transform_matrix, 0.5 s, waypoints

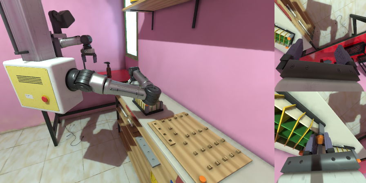R 416 -398 104, 0 -1 -100, -2 100 -1, 24. L 448 12 336, 0 0 -100, 0 100 0, 94. Base. Camera -544 -677 557, 88 23 -41, 25 -97 -1
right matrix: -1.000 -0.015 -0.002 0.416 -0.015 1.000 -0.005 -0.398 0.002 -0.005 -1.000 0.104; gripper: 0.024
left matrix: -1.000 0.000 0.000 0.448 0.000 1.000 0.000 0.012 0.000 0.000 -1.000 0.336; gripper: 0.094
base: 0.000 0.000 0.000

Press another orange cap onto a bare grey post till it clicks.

right matrix: -1.000 -0.015 0.003 0.416 -0.015 1.000 -0.012 -0.399 -0.002 -0.012 -1.000 0.093; gripper: 0.000
left matrix: -1.000 0.000 0.000 0.449 0.000 1.000 0.000 0.012 0.000 0.000 -1.000 0.336
